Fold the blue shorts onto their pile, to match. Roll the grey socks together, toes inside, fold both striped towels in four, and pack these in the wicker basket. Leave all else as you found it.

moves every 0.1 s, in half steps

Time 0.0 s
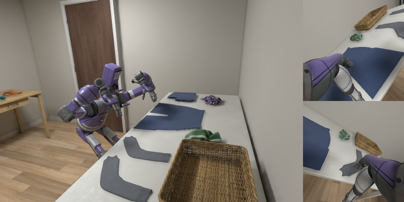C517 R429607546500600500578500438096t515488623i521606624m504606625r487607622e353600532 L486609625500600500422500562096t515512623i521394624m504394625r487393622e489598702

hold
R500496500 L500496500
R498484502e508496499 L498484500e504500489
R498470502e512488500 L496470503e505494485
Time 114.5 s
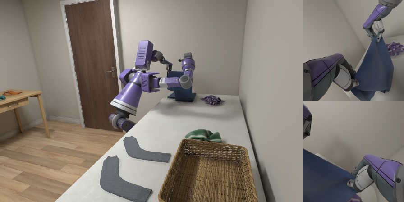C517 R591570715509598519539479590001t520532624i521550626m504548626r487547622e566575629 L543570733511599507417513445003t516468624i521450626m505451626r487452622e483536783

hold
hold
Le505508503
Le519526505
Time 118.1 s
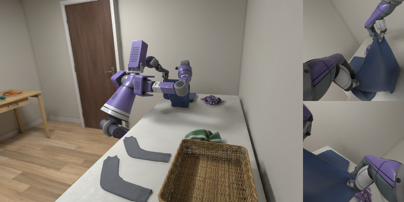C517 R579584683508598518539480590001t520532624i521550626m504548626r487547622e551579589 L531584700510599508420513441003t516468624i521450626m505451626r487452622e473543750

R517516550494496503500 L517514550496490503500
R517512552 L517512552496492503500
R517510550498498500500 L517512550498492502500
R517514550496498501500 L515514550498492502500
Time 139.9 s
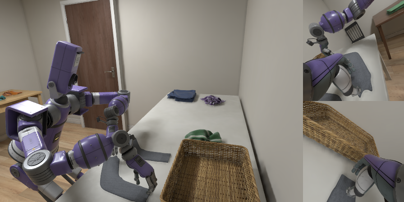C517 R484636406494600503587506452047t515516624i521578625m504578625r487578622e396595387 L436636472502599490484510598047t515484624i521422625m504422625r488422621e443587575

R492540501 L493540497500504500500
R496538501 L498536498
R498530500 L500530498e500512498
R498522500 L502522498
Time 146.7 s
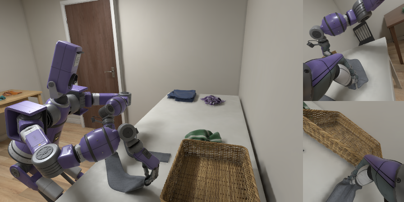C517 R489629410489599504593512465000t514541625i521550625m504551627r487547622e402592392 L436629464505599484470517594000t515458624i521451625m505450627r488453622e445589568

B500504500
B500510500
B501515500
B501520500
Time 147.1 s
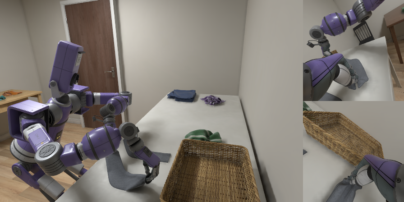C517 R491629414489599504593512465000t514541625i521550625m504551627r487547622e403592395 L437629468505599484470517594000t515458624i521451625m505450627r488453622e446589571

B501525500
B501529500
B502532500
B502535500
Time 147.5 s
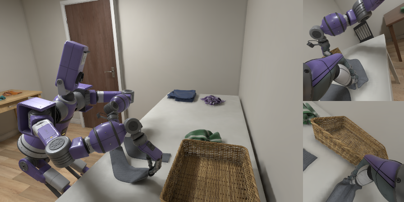C517 R494629426489599504593512465000t514541625i521550625m504551627r487547622e406592406 L440629480506599484470517594000t515458624i521451625m505450627r488453622e449589582

B502537500
B502538500
B502539500
B502539500
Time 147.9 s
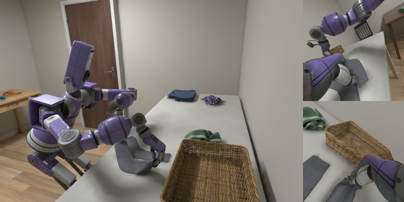C517 R498629441489599504593512465000t514541625i521550625m504551627r487547622e410592421 L445629495505599484470517594000t515458624i521451625m505450627r488453622e454589597

B501538500
B501537500
B502534500
B502531500
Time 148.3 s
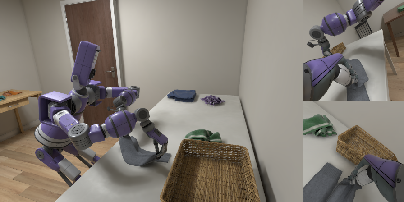C517 R502629456489599504593512465000t514541625i521550625m504551627r487547622e415592436 L449629510505598484470517594000t515458624i521451625m505450627r488453622e458589612

B501527500
B501524500
B501520500
B501514500
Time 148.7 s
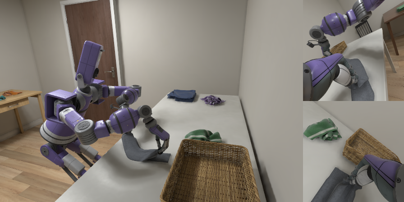C517 R505629465489599504593512465000t514541625i521550625m504551627r487547622e417592445 L451629519505598483470517594000t515458624i521451625m505450627r488453622e461589622

B500509500
hold
hold
hold
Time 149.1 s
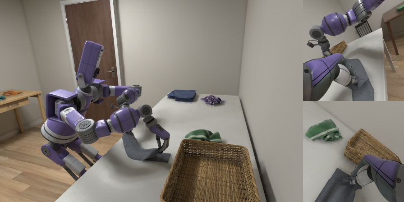C517 R505629466489599504593512465000t514541625i521550625m504551627r487547622e418592448 L451629520505598484470517594000t515458624i521451625m505450627r488453622e461589624

hold
hold
hold
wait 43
R503506506 L501506506
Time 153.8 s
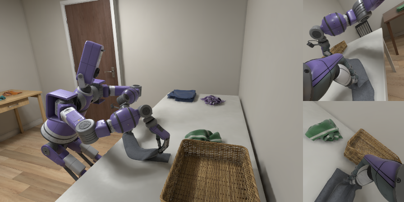C517 R505629466489599504593512465000t514541625i521550625m504551627r487547622e418592448 L451629520505599484470517594000t515458624i521451625m505450627r488453622e461589624

R506512511 L504512509
R509520519 L507520517
R512526520 L507526519
R510534521 L507534519
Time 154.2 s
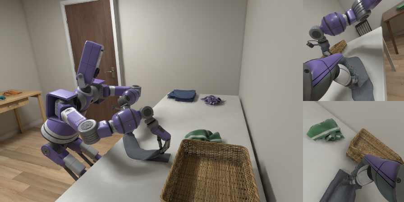C517 R507633469489599504593512465000t514541625i521550625m504551627r487547622e420594450 L453633523505598484470517594000t515458624i521451625m505450627r488453622e459591628

R507536517500498500500 L505536517
R506534513 L504534513
R504530509 L504530509
R501524506 L503524506
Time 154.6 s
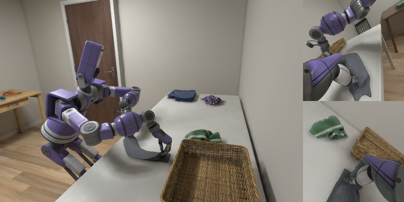C517 R508640472488599504593512466000t513541625i521550625m504551627r487547622e421597452 L454640526505598484470517594000t515458624i521451625m505450627r488453622e457595631

R501516504 L503516504
R500508502 L500508502
R500504500
hold
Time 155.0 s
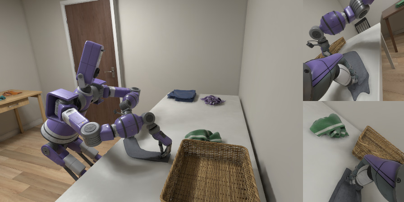C517 R508642472489599504593512466000t513541625i521550625m504551627r487547622e421598452 L454642526505598484470517594000t515458624i521451625m505450627r488453622e457596632

hold
R502498500t506537480i498482490m501488493r500503500 Lt505466481i497520490m500512493r500498500
Rt504516492i499500499m500501497r500508500 L500498502t502486492i499504497m499498497r499488501
R502496500t502490499i500516500m500515499r499524502 L498496502t500511500i500485501m498481501r499478501
R502496498t501479500i500517500m499518499r499522500 L498494502t499522501i501478500m499479499r500477500
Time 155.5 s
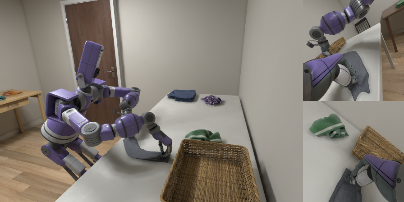C517 R509642472489599504593512466000t514542624i521555626m504555625r487555622e421598452 L454642527505598484470517594000t515456622i521448625m505445626r487442622e457596632

R504496497t501475500i500520499m500519499r500517500 L498496502t500527502i500481501m499481499r501485499
R504496499t500484501i500512500m500511500r501507498 L500496502t500516501i499487500r501493499
R504496499t500495500i500506500m500504500r501503499 L499496504t500505500i499495500m499497500
R502494500 L499494504
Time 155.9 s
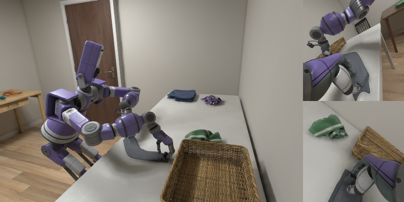C517 R509641472489599504593512466039t515520625i521573625m504573625r487572622e421598452 L454641527505598484470517594038t515480624i521428626m504427625r488427622e456595632

R502484500500500498500i500499500 L498484502t500499500
R502470500499500494500t500501500 L500472502
R500452500496500491500 L499454506e503466508
R496440499496498491500 L499444508e503456508
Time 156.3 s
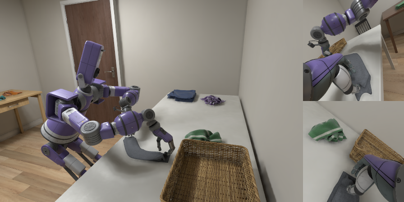C517 R510635472492600503594508466037t515521625i521572625m504573625r487573621e421596451 L453635528505598484470517594037t515479624i521427626m504427626r488427622e457592633

R489432496499494492500 L500444510500498500500
R482436489499492494500 L502452510
R470444481499490496500e472474468 L502462510500498500500
R459450477500490498500 L502470510
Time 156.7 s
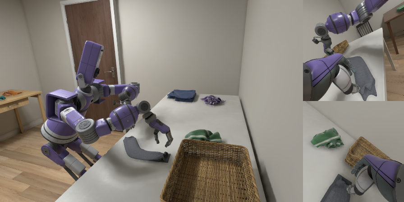C517 R506622470497600501595503470036t515521625i521572625m504573625r487573621e417591447 L454625530506598484469517594037t515479624i521427626m504427626r488427622e457585635

R452456470500490498500 L502476510500498500500
R448464471500492498500 L504480509
R448472469500494500500 L503486508500498500500
R443476468500494500500 L503488508
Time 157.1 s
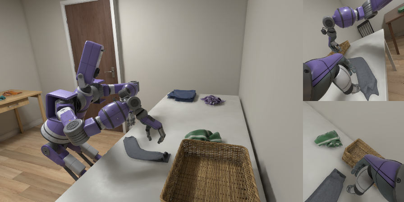C517 R496614464499600500597501476036t515521625i521572625m504573625r487573621e407588439 L454621532506598483468518593037t515479624i521427626m504427626r488427622e456582637

R443482466500492500500 L503490508
R441484464500492498500 L504492509500498500500
R446488469 L501496508
R453492474500496500500 L501498506
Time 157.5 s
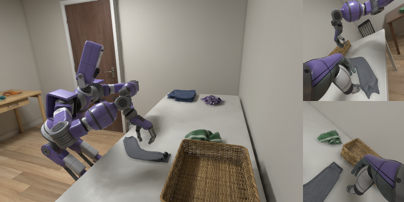C517 R484611457500600500598500481036t515521625i521572625m504573625r487573621e395587432 L455619534506598483467518593037t515479624i521427626m504427626r488427622e455581639

R466496480 L503498504
R475498484500498500500
L500500502
R496500499
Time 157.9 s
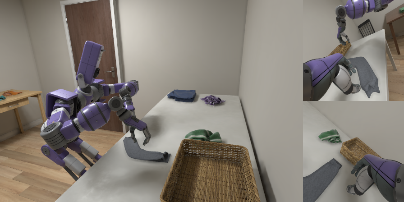C517 R479610453500600500598500482036t515521625i521572625m504573625r487573621e389586430 L455619534506598483467518593037t515479624i521427626m504427626r488427622e454581639

hold
hold
R490508502499496496500 L497510494t500502500i500498500m500498500r500498500
R478516504498492490500 L494520489500502500500t500506500i500494500m500494500r500494500
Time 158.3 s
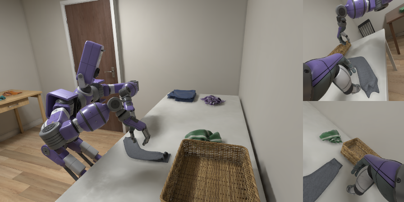C517 R477611454502600499599498484036t515521625i521572625m504573625r487573621e388587430 L454620534506598484467518593039t515480624i521426626m504426626r488426622e454582639

R464526504499488484500 L489532486500504500500
R455534508498486480500 L489540482500504500500
R449536511498484478500 L489544482500504500500e509522482
R448538515500484478500 L491544485500504500500
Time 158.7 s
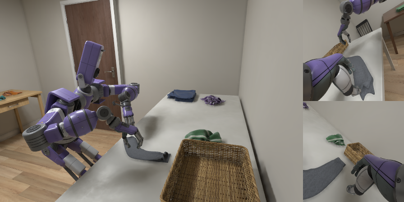C517 R469618456517599499598483494036t515521625i521572625m504573625r487573621e371586427 L452628530505598483470517594048t515485624i521421626m504421626r488421622e456586636

R450536515500484478500 L494542489500504500500
R450534517500484480500 L497542492
R451534519501484482500 L499542494500502500500
R453534519503486481500 L499540496
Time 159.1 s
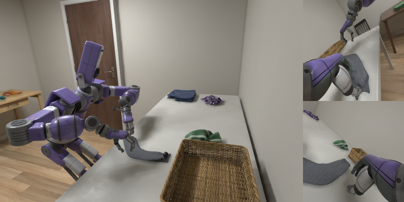C517 R459625460531595501595469505036t515521625i521572625m504573625r487573621e354579427 L452637529505598483472517594049t515485624i521421626m504421626r488421622e456592634

R457530518503488483500 L502538498
R462524517502488487500 L502532498
R472518515500490490500 L502524498
R480516512501492492500 L502518500
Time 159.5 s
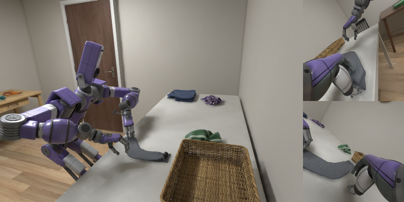C517 R452630463540592505591460512036t515521625i521572625m504573625r487573621e345574429 L452643528505598483472517594049t515485624i521421626m504421626r488421622e456596633

R491508506 L502508500
hold
hold
hold
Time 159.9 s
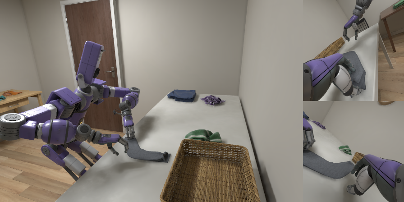C517 R451630463540591505590459513036t515521625i521572625m504573625r487573621e344574430 L452643528505599484472517594049t515485624i521421626m504421626r488421622e456597633

R500500500 L502506498504500501500t500494500i500506500m500506500r500505500
L503506495509500503500
L503506495i500506500m500506500r500505500
L501504496t500495500i500506500m500506500r500505500
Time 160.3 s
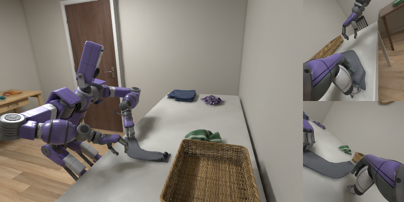C517 R451630463540591505590459513036t515521625i521572625m504573625r487573621e344573430 L452644527504599488472513595039t515482624i521428626m504427626r488426622e457596631

L501504496t500496500i500506500m500506500r500505500
Lt500496500i500507500m500506500r500505500
L503504495t500495500i500507500m500506500r500505500
L503504495498500498500t500494500i500507500m500506500r500505500
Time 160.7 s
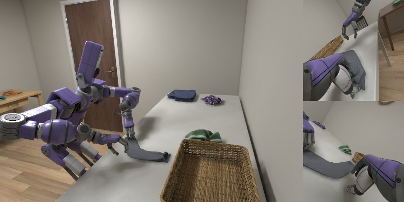C517 R451630463540591505590459513036t515521625i521572625m504573625r487573621e344573430 L452644527504599488472513595029t515479625i521436626m504435626r488432622e457596630

L503504495i500507500m500506500r500505500
L501504496496500499500t500494499i500507499m500506499r500505500
L501504496t500493499i500507499m500506499r500505500
L501504496t500494500i500507500m500506500r500505500
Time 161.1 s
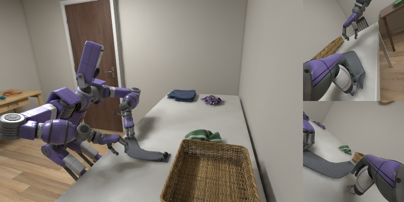C517 R451630463540591505590459513036t515521625i521572625m504573625r487573621e344573430 L453644526504599486472515595015t515473624i521444625m504442625r488439622e457597630

L501504496i500505500m500505500r500505500
L501504496498500500500t500496500i500506500m500505500r500505500
L501504496t500494500i500507499m500506500r500505500
L501504496498500498500t500493500m500506500r500505500
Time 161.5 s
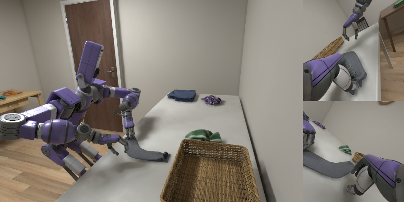C517 R451630463540591505590459513036t515521625i521572625m504573625r487573621e344573430 L453644525504599485472516595006t515470625i521450626m504448626r488445622e457597630

L501504496498500498500t500494500m500506500r500505500
L502504498t500492499m500505499r500505500
L502506498498500500500t500491499r500505500
Lt501489497i499504498m501504498r500505500
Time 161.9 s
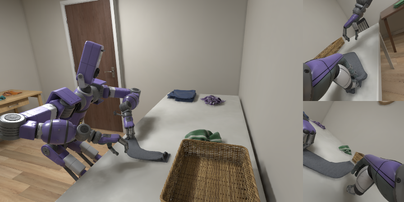C517 R451630463540591505590459513036t515521625i521572625m504573625r487573621e344573430 L453644524505599483472517594002t515468626i522450626m503452626r488451622e457598629

Lt503474491i498513495m501508496
Lt505461481i497522489m502512493
Lt506457477i497526487m502514492
Lm502512493
hold
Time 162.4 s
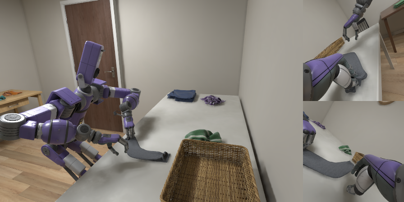C517 R451630463540591505590459513036t515521625i521572625m504573625r487573621e344573430 L453644524505598483472517594000t515465625i521449626m504454625r488453622e457598630

Li497526486
hold
hold
L500498498502498502500
L500492498507498503500e510480486
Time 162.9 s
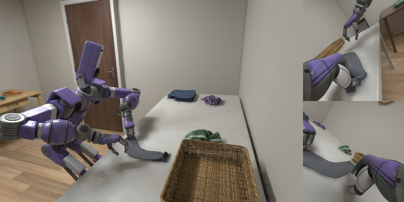C517 R451630463540591505590459513036t515521625i521572625m504573625r487573621e344573430 L453644524505599484472517594000t516465625i521449626m505453625r488453622e457598629

L501484494511500504500
L503476493515500503500
L503474491519500505500
L504476489523500506500
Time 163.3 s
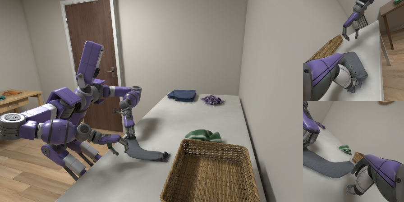C517 R451630463540591505590459513036t515521625i521572625m504573625r487573621e344573429 L453640523502600494471507595000t516465625i521449626m505453625r488453622e461591624

L504476487526500508500
L503478485526500510500
L504482487524500508500
L504486487519500507500
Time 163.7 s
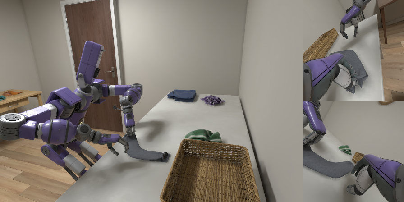C517 R451630463540591505590459513036t515521625i521572625m504573625r487573621e344573429 L454636521496599511471488595000t516465625i521449626m505453625r488453622e464583613

L503490491515500503500
L501494494511500502500
L502498498506500501500
hold
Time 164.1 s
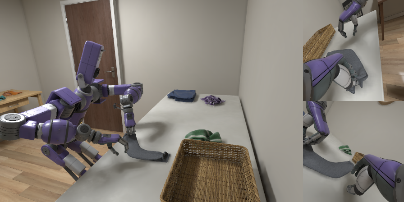C517 R451630463540591505590459513036t515521625i521572625m504573625r487573621e344573429 L454634520494598520472479594000t516465625i521449626m505453625r488453622e465581608

L500500500
hold
hold
L501500496504500501500
L503498491511500504500
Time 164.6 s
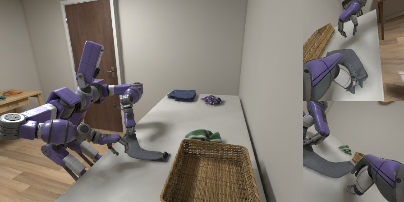C517 R451630463540591505590459513036t515521625i521572625m504573625r487573621e344573429 L454634520494597522472478593000t516465625i521449626m505453625r488453622e465580607

L504496487519500507500
L505498483524500508500
L507498481526500508500
L507500481526500508500e497478440
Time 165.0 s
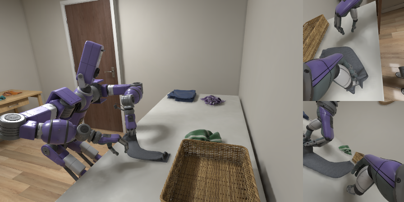C517 R451630463540591505591459513036t515521625i521572625m504573625r487573621e344573429 L455633517488592537474461588000t516465625i521449626m505453625r488453622e466578596

L505500481526500508500e495482436
L505502481525500506500
L505506481526500508500
L506508479526500508500
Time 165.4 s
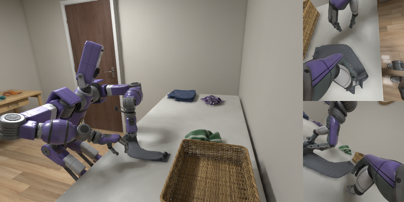C517 R451630463540591505590459513036t515521625i521572625m504573625r487573621e344573429 L456634514484583554476444579000t516465625i521450626m505453625r488453622e464575583

L506514479526500508500
L506516479525500506500e480516435
L507520481526500508500e476530435
L505522481524500508500e474530434
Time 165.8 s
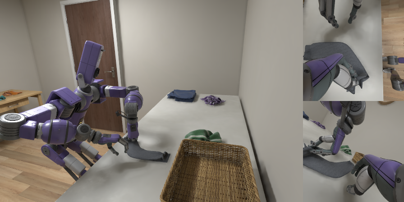C517 R451630463540591505591459513036t515521625i521572625m504573625r487573621e344573429 L458637510479570568480429567000t516465625i521450626m505453625r488453622e460579569

L503526485521500506500
L504524489515502503500
L503518491511502502500
L501514494506500501500
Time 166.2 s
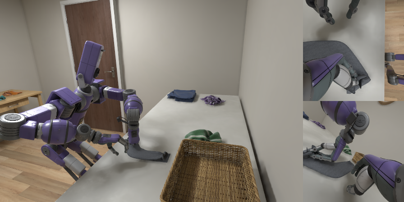C517 R451630463540591505590459513036t515521625i521572625m504573625r487573621e344573429 L458641508478562575482422560000t516465625i521450626m505454625r488453622e456583560

hold
hold
L500500500500500500500
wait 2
L500498500491500497500t505459479i497525487
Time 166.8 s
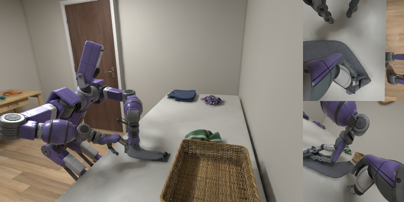C517 R451630463540591505590459513036t515521625i521572625m504573625r487573621e344573430 L458641508477562575482421559000t516465625i521450626m505454625r488453622e455583559

L500498498483500495500t503470486i498516492m500504496r499495500
L502496500479500494500t500492496i500496500m499490499r500490500
L502496498479500494500t499508500i500484500m499482501r499481500
L502496498479500494500t499511500i500487499m500485500r500486500
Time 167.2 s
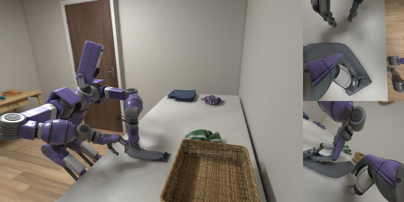C517 R451630463540591505590459513036t515521625i521572625m504573625r487573621e344573430 L458641507480572566479431569003t515463623i521444626m504445625r487444622e459583566

L502498498479500494500t500515501i499484498m500484500r501491499
L500498500479500494500t500507501i500493500m500492500r501494500
L500498498479500494500t500502500i500497500
L500498498479500494500t500499500i500501501
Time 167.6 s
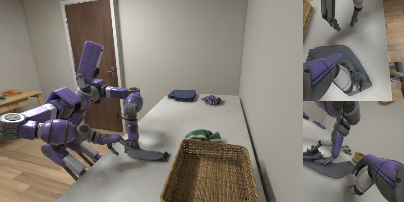C517 R451630463540591505590459513036t515521625i521572625m504573625r487573621e344573430 L459641506484583554476444579030t515476625i521431625m504432625r488433622e462583574

L502498498479500494500
L502496500479500494500t500499500m500501500e511498537
L500496500481500495500
L500498500487500496500
